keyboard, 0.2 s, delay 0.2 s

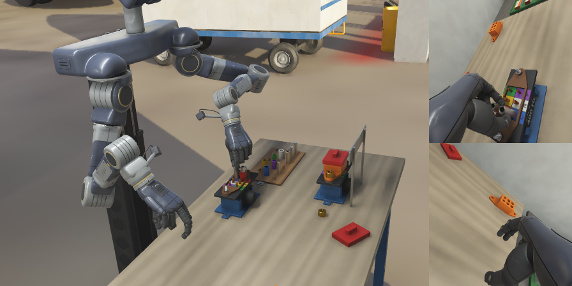R -156 661 980, 0 100 0, 88 0 -47, 69, tips 15 5 125, 24 88 126, 6 89 126, -10 40 66, -21 39 60. L 24 687 1365, 0 100 0, -29 0 96, 9, tips 16 -29 124, 16 -61 126, 7 -44 66, -10 -41 60, -22 -41 54. Base. Camera 1668, -3 40 92, 100 7 0

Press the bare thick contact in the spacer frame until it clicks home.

L> d2 r10 s6 z10 middle 0 0 2 ring 0 0 1 little 0 0 1
